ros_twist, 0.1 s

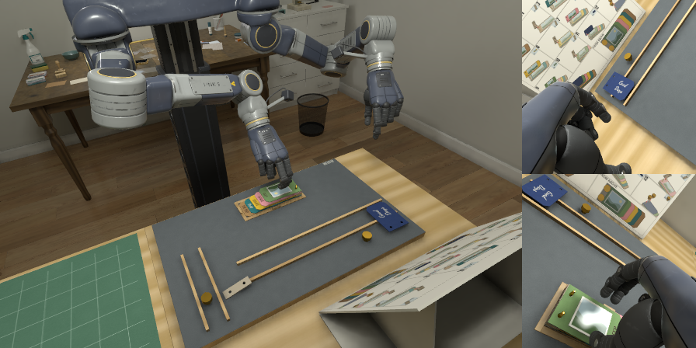R 412 82 82, 3 4 -100, 100 -3 3, 41, tips 15 19 124, 24 74 125, 6 75 125, -10 41 65, -22 39 59. L 445 343 163, 0 0 -100, -90 43 0, 35, tips 15 -12 124, 15 -81 125, 6 -43 74, -10 -40 66, -22 -39 59. Base. Camera 955 -198 571, -73 31 -61, 44 90 -6

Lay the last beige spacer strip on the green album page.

right_twist: {linear: {x: 0.000, y: 0.000, z: 0.008}, angular: {x: 0.00, y: 0.00, z: 0.00}}
right_gripper: {position: 0.041}
right_thumb: {thumb_x: 0.000, thumb_y: 0.000, thumb_z: 0.000}
right_index: {index_x: 0.000, index_y: 0.000, index_z: 0.000}
right_middle: {middle_x: 0.000, middle_y: 0.000, middle_z: 0.000}
right_ring: {ring_x: 0.000, ring_y: 0.000, ring_z: 0.000}
right_little: {little_x: 0.000, little_y: 0.000, little_z: 0.000}
left_twist: {linear: {x: 0.000, y: 0.000, z: 0.000}, angular: {x: 0.00, y: 0.00, z: 0.00}}
left_gripper: {position: 0.036}
left_thumb: {thumb_x: 0.000, thumb_y: 0.000, thumb_z: 0.000}
left_index: {index_x: 0.000, index_y: 0.000, index_z: 0.000}
left_middle: {middle_x: 0.000, middle_y: 0.000, middle_z: 0.000}
left_ring: {ring_x: 0.000, ring_y: 0.000, ring_z: 0.000}
left_little: {little_x: 0.000, little_y: 0.000, little_z: 0.000}
cmd_vel: {linear: {x: 0.000, y: 0.000}, angular: {z: 0.00}}
